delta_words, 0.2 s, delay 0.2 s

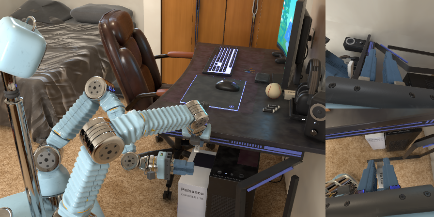R 135 713 1086, 14 82 55, 97 0 -24, 17. L 105 787 1023, 98 0 -18, 0 100 0, 18. Camera 1473, 0 47 88, 100 0 0

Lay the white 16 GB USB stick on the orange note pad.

R left 32 up 52 away 57 ccw 10 close 17 L right 0 tipaway 0
